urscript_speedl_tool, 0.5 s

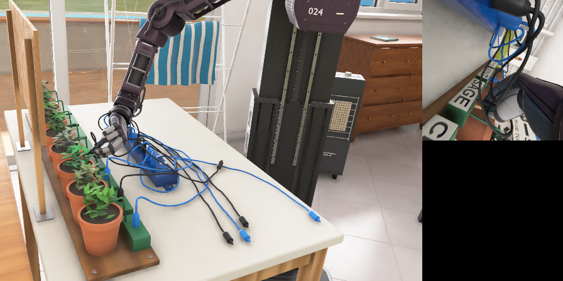R -249 468 938, -65 39 -65, 70 -4 -72, 8, tips 12 29 105, 20 51 106, 5 50 105, -8 36 47, -18 35 43. Base. Camera 536, 4 40 92, 100 -9 0

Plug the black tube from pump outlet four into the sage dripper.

speedl(in_tool([0.010, -0.002, 0.003, 0.00, 0.00, 0.00]), a=5)
rq_move(255)
set_thumb([-0.002, -0.013, 0.004])
set_index([0.001, 0.005, 0.002])
set_middle([0.000, 0.007, 0.003])
set_ring([0.001, -0.001, 0.003])
set_little([-0.001, 0.000, 0.002])
set_base([0.000, 0.000, 0.000])
